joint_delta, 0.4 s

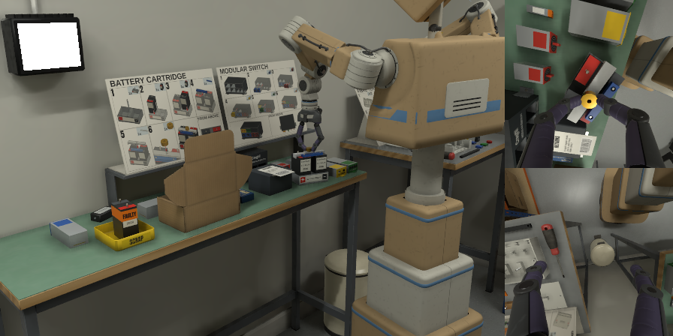R joints -44 136 27 117 -52 16 61, 341 -377 177, 0 0 -100, 0 100 0, 126, tips 0 -74 146, 0 74 147. L joints 113 9 -134 94 -48 19 -161, 412 167 131, 0 -1 -100, -90 -43 0, 18, tips 0 18 145, 0 -17 146. Torso joints 621. Base. Camera -1062 1305 602, 82 -50 -28, -52 -85 -2

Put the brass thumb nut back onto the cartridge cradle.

R500500500499500500499500 L494502508494489499546501t500502500i500498500
